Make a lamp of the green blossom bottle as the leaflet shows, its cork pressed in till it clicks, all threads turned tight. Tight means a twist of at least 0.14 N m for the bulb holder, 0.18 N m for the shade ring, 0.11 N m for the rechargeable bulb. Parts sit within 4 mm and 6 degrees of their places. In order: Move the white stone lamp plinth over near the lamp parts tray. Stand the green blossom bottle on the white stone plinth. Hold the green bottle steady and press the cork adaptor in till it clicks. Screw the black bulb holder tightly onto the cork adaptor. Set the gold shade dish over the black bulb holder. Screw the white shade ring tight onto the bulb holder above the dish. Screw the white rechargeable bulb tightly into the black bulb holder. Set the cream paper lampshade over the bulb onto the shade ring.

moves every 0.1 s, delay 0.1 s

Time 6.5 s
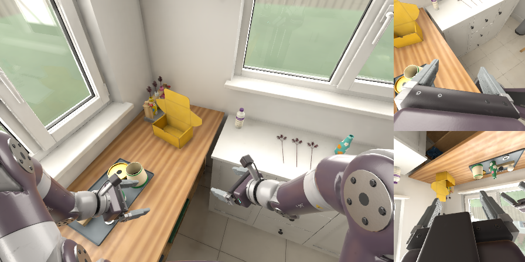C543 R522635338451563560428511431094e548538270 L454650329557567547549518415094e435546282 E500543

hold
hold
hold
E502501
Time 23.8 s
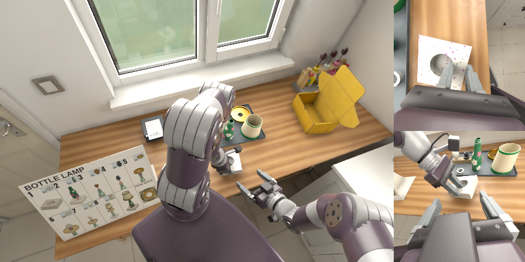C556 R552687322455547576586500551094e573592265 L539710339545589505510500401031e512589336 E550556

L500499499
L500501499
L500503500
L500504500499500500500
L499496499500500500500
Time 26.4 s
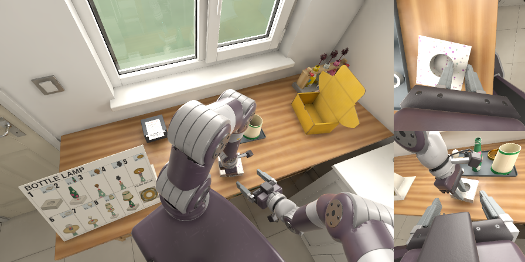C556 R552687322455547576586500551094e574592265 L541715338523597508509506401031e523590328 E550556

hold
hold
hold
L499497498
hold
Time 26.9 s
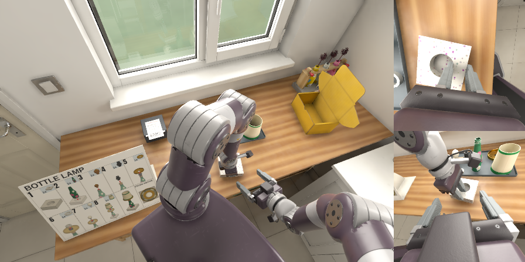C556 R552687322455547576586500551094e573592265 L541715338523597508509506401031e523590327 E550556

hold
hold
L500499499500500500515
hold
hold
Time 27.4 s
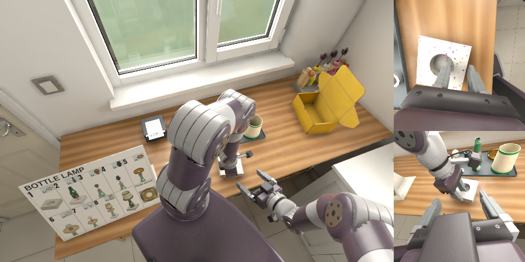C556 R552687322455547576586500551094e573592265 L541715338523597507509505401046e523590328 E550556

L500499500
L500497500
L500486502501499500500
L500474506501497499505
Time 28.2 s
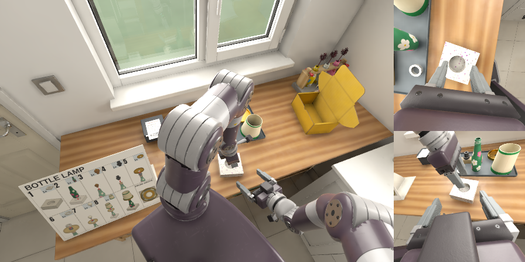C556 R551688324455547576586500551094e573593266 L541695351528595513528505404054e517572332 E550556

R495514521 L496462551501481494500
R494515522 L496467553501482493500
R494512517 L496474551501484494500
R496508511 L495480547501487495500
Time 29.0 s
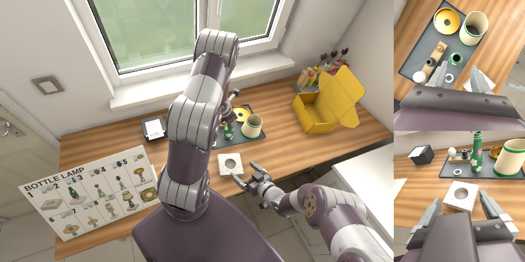C556 R548696336455547576586500551094e570603272 L538677386533591526561501421054e510561344 E550556

hold
hold
hold
L500499499
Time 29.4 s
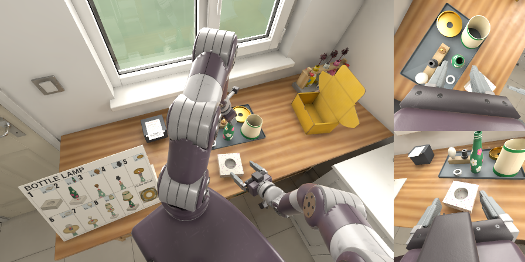C556 R548696336455547576586500551094e570603272 L538677387533590527561501421054e510561345 E550556

hold
L500499499500499500500
hold
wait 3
L499498497
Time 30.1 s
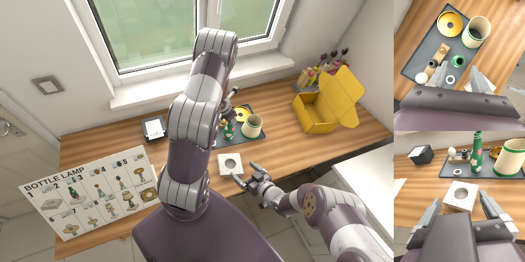C556 R548696336455547576586500551094e570603272 L538677387533591527562500422054e510561345 E550556

hold
hold
L499499498
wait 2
L503508500
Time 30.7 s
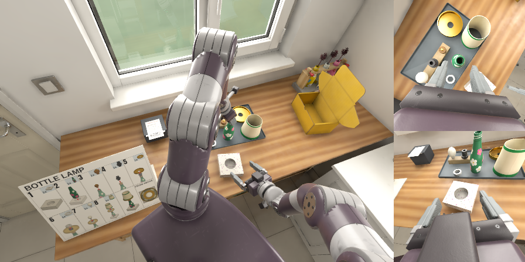C556 R548696336455547576586500551094e570603272 L538676387533591527562500422054e510561345 E550556

L507517502
L509522505
L508523506
L507518504
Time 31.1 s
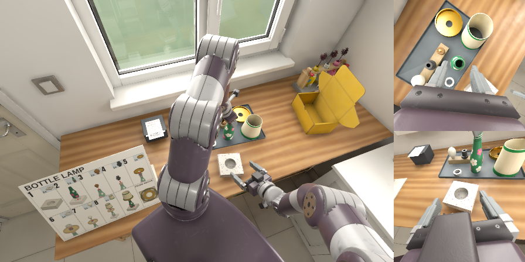C556 R548696336455547576586500551094e570603272 L540685389533591526562500421054e513569349 E550556

R499499498 L505511502
L502504500
L500500499
hold
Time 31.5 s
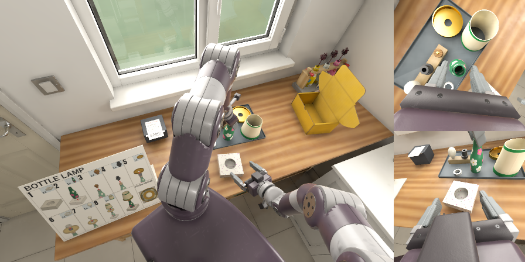C556 R548696335455547576586500551094e570603272 L542689390533591527562500421054e514573350 E550556

L500499499500500500461
hold
hold
hold
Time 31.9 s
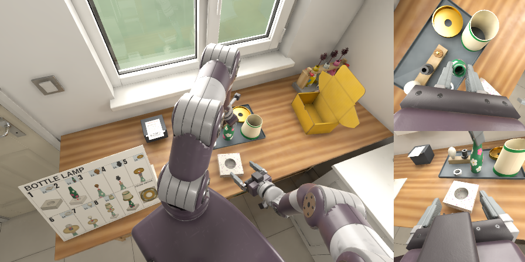C556 R548696336455547576586500551094e570603272 L542689390533591526562500422028e514573350 E550556

hold
hold
L500488498500501500500
L500476494500502500500
L500471482500506500500
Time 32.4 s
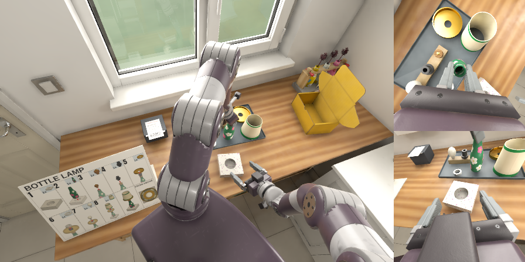C556 R548696335455547576586500551094e569603271 L542683388534591525560500420028e513568348 E550556

L500469469501511500500
L499472456500516500500
L499478446500520500500
L499491443499522500500
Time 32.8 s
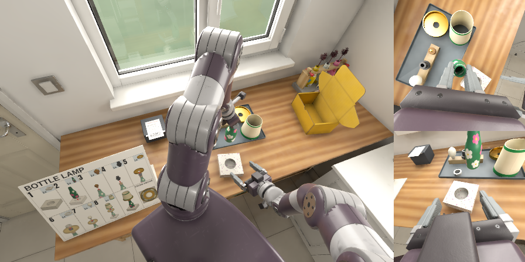C556 R548696336455547576586500551094e570603272 L542673373538591519542501409028e511556338 E550556

L499502445499522500500e500496490
L500509454499518500500
L500510465499513500500
L499508475500509500500
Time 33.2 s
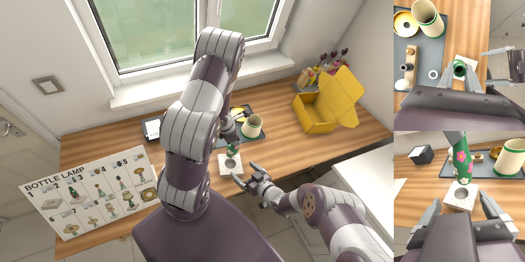C556 R548696336455547576586500551094e570603272 L542676353542591507516500401028e511556334 E550556

L499505483500506500500
L499502489500504500500
L499501493
L500500496
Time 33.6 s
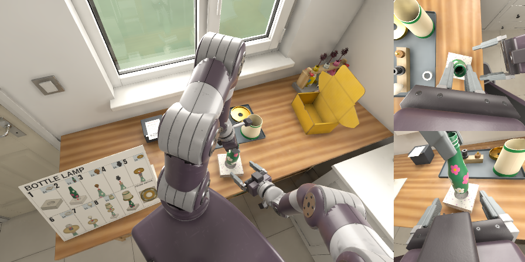C556 R548696336455547576586500551094e570603272 L541678349542591505510501400028e511558334 E550556

hold
L500498498
hold
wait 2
L499504496
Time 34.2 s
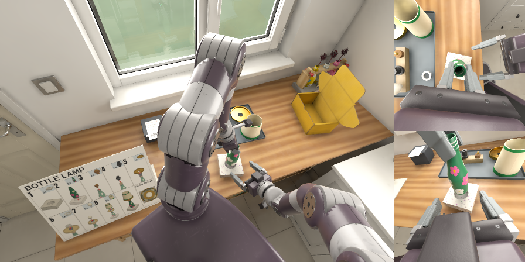C556 R548696336455547576586500551094e570603272 L542678348542591505510501401028e512558333 E550556

L499510494
L499514496
L499515498
L499514498
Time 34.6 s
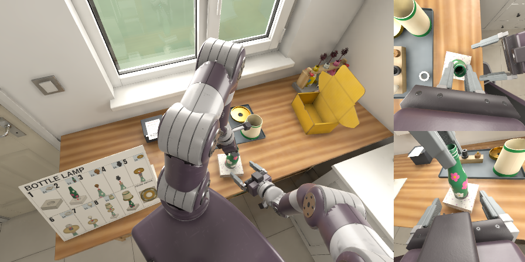C556 R548696336455547576586500551094e570603272 L541683347542591505510500400028e512563336 E550556

L499510498
L499505498
hold
L500499498
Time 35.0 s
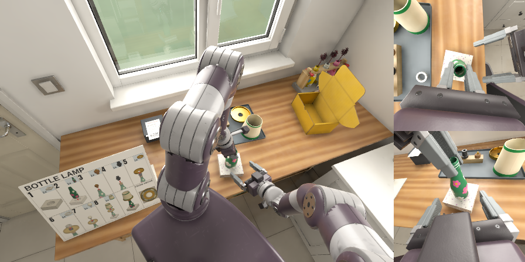C556 R548696336455547576586500551094e570603272 L541687347542591505510501401028e513566336 E550556

hold
L500500499500500500515
hold
L500499498
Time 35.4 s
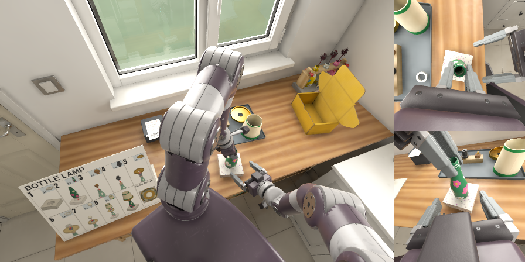C556 R548696336455547576586500551094e570603272 L541687347542591505510501401043e513566337 E550556

hold
L500496498
L500486499
L500475500
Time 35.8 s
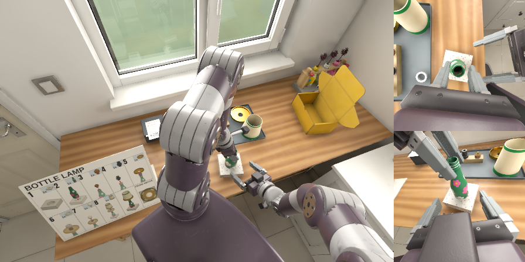C556 R548696336455547576586500551094e570603272 L541686347542591505510501401043e512564335 E550556

L499471506500497500500
R499500500 L498475514500494500504
R496504506 L497483528500489500500
R492508513 L495491543499485499503
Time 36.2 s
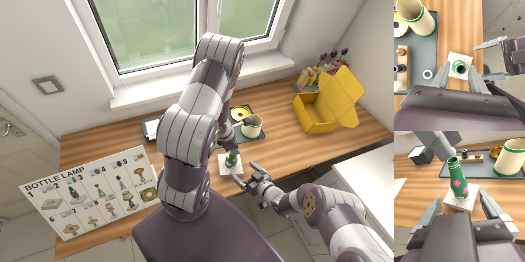C556 R548697337455547576586500551094e569604273 L541675352542591508517501401047e510555334 E550556

R489510518 L493500553500482499500
R488511519 L492508556500480500500
R489511518 L492516554501480500500
R489510517 L493524551502482499500
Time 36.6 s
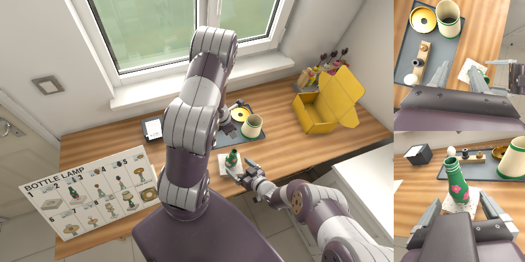C556 R543702344455547576586500551094e565611276 L538677375539590518543499410050e508561344 E550556

R491508514 L494531548502483499500
R494506510 L494535545501484500500
R496503505 L494533539501487500500
R499500500500500500460 L495529532502490500500
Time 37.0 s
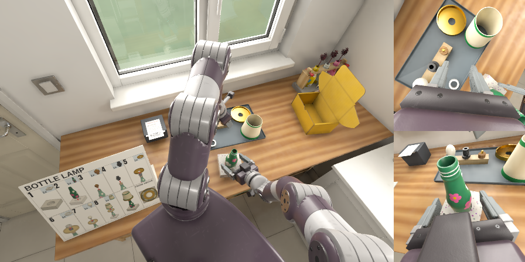C556 R539705350455547576586500551094e562615278 L535692396534590527563499423050e509578355 E550556

R500499498500500500460 L496522523502493500500
R500499498500500500460 L497514516501495500500
R500499498500500500482 L498508510501497500500
L499505506501498500500
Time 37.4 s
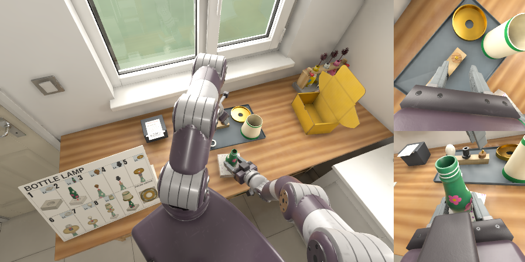C556 R539705350455547576586500551055e562615278 L534701406532590530570499429050e509587359 E550556

hold
L500499500
hold
hold
hold
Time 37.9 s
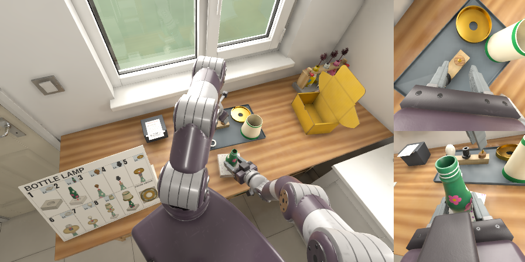C556 R539705350455547576586500551055e562615278 L534702407531590531571500430050e509588360 E550556

L504506502
L507514505
L508519507
L508519507
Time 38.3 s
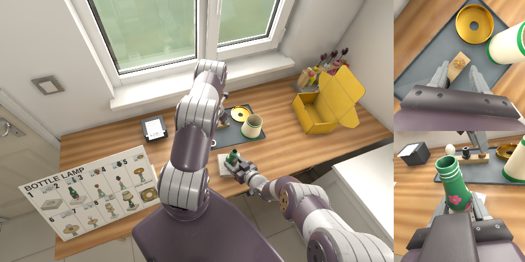C556 R539705350455547576586500551055e562615278 L536708410531590531571500430050e510594362 E550556

L507515505
L504510503
L502504501
hold
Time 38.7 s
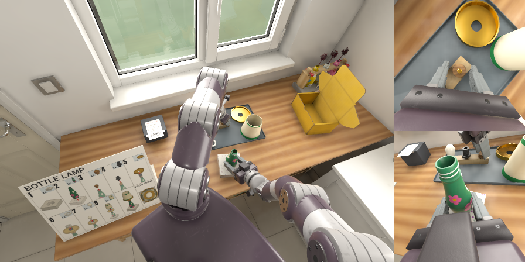C556 R539705350455547576586500551055e562615278 L538713412531590531571500430050e512600363 E550556

L500499498
L499499498501499500468
hold
hold
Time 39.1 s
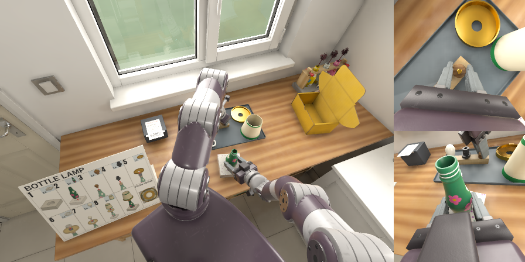C556 R539705350455547576586500551055e562615278 L538713412531590532572500430030e512600362 E550556

L500499498
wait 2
L500487498
L500475497500501500500
L500467490500503500500
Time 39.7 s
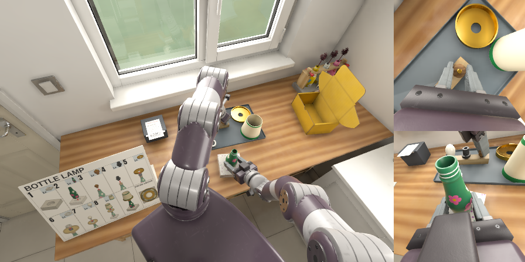C556 R539706350455547576586500551055e562615278 L538708412531589532571501430030e512595362 E550556

L500464480500505500500
L500461468499507500500
L500460459499510500500
L500461453499512500500
